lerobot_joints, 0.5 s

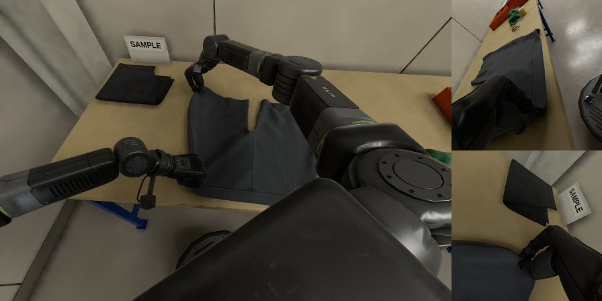R joints 75 32 -77 45 90 -50 -24, 668 -279 56, -4 -3 -100, 86 51 -5, 0, tips 16 37 125, 22 50 126, 7 50 127, -12 47 122, -28 49 109. L joints 77 20 -102 106 90 -40 -28, 297 -87 42, -2 -6 -100, 30 95 -7, 0, tips 16 -32 123, 21 -46 124, 4 -44 124, -12 -47 122, -28 -49 109. Torso joints 304. Base. Head -32 56. Camera 69 -39 581, 45 -30 -84, -53 -85 2
{"right_j1.pos": 74.7, "right_j2.pos": 32.3, "right_j3.pos": -77.2, "right_j4.pos": 45.2, "right_j5.pos": 90.1, "right_j6.pos": -50.0, "right_j7.pos": -23.8, "right_grip.pos": 0, "right_thumb_x.pos": 16.0, "right_thumb_y.pos": 36.7, "right_thumb_z.pos": 124.6, "right_index_x.pos": 21.9, "right_index_y.pos": 50.2, "right_index_z.pos": 125.6, "right_middle_x.pos": 7.0, "right_middle_y.pos": 50.4, "right_middle_z.pos": 126.8, "right_ring_x.pos": -12.4, "right_ring_y.pos": 46.6, "right_ring_z.pos": 121.5, "right_little_x.pos": -28.0, "right_little_y.pos": 48.9, "right_little_z.pos": 109.2, "left_j1.pos": 77.0, "left_j2.pos": 19.8, "left_j3.pos": -101.8, "left_j4.pos": 105.8, "left_j5.pos": 90.0, "left_j6.pos": -40.2, "left_j7.pos": -28.3, "left_grip.pos": 0, "left_thumb_x.pos": 15.8, "left_thumb_y.pos": -32.0, "left_thumb_z.pos": 123.0, "left_index_x.pos": 20.8, "left_index_y.pos": -46.2, "left_index_z.pos": 124.2, "left_middle_x.pos": 4.1, "left_middle_y.pos": -43.9, "left_middle_z.pos": 123.9, "left_ring_x.pos": -12.1, "left_ring_y.pos": -47.2, "left_ring_z.pos": 121.6, "left_little_x.pos": -28.1, "left_little_y.pos": -49.1, "left_little_z.pos": 109.5, "t1.pos": 304.4, "forward.pos": 0.0, "left.pos": 0.0, "turn_left.pos": 0.0, "pan.pos": -31.9, "tilt.pos": 55.9}

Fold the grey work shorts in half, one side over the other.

{"right_j1.pos": 79.8, "right_j2.pos": 40.2, "right_j3.pos": -77.7, "right_j4.pos": 55.8, "right_j5.pos": 90.4, "right_j6.pos": -56.5, "right_j7.pos": -19.4, "right_grip.pos": 0, "right_thumb_x.pos": 20.2, "right_thumb_y.pos": 72.4, "right_thumb_z.pos": 106.2, "right_index_x.pos": 18.8, "right_index_y.pos": 31.2, "right_index_z.pos": 115.6, "right_middle_x.pos": 4.7, "right_middle_y.pos": 37.3, "right_middle_z.pos": 119.0, "right_ring_x.pos": -12.4, "right_ring_y.pos": 46.5, "right_ring_z.pos": 121.5, "right_little_x.pos": -27.9, "right_little_y.pos": 48.8, "right_little_z.pos": 109.2, "left_j1.pos": 80.6, "left_j2.pos": 19.0, "left_j3.pos": -99.6, "left_j4.pos": 109.3, "left_j5.pos": 90.1, "left_j6.pos": -42.4, "left_j7.pos": -22.6, "left_grip.pos": 0, "left_thumb_x.pos": 18.5, "left_thumb_y.pos": -61.5, "left_thumb_z.pos": 109.7, "left_index_x.pos": 18.8, "left_index_y.pos": -28.3, "left_index_z.pos": 114.3, "left_middle_x.pos": 5.2, "left_middle_y.pos": -36.7, "left_middle_z.pos": 119.7, "left_ring_x.pos": -12.1, "left_ring_y.pos": -47.1, "left_ring_z.pos": 121.6, "left_little_x.pos": -27.9, "left_little_y.pos": -49.8, "left_little_z.pos": 109.4, "t1.pos": 304.5, "forward.pos": 0.1, "left.pos": 0.1, "turn_left.pos": 0.0, "pan.pos": -31.8, "tilt.pos": 55.9}
